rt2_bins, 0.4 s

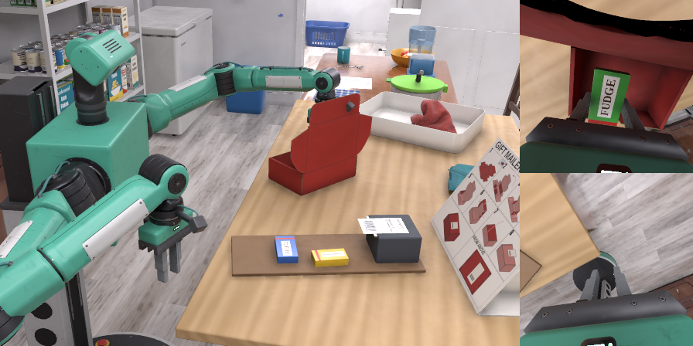R 330 -399 163, -1 0 -100, -44 -90 0, 28. L 648 444 116, 0 0 -100, -72 -69 0, 54. Base. Camera 584 -1359 838, -7 90 -42, 100 8 1

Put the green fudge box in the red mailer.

0 128 128 128 128 128 128 191 128 126 117 127 127 128 152 128 128 128
